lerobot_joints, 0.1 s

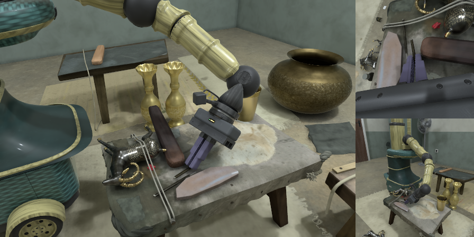R joints 14 108 -67 47 -137 -78 119, 403 -391 16, -69 -17 -70, -23 97 0, 5. Torso joints 327. Camera 197 -775 419, 34 77 -54, 90 -43 -3
{"j1.pos": 14.2, "j2.pos": 108.1, "j3.pos": -66.8, "j4.pos": 46.9, "j5.pos": -137.3, "j6.pos": -77.6, "j7.pos": 119.2, "grip.pos": 5, "t1.pos": 327.5}

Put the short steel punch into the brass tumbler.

{"j1.pos": 13.0, "j2.pos": 106.3, "j3.pos": -66.9, "j4.pos": 50.4, "j5.pos": -137.3, "j6.pos": -77.2, "j7.pos": 117.3, "grip.pos": 6, "t1.pos": 327.5}
